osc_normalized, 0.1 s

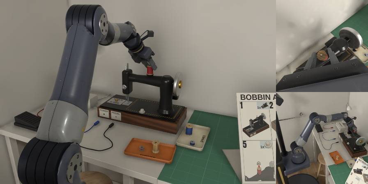R 742 -78 275, 55 -35 -76, -54 -84 0, 40. Base. Camera -311 -305 561, 90 25 -36, 26 -96 0

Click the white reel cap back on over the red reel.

[-0.011, 0.007, -0.001, 0.000, 0.000, 0.000, 0.28, 0.000, 0.000, 0.000]
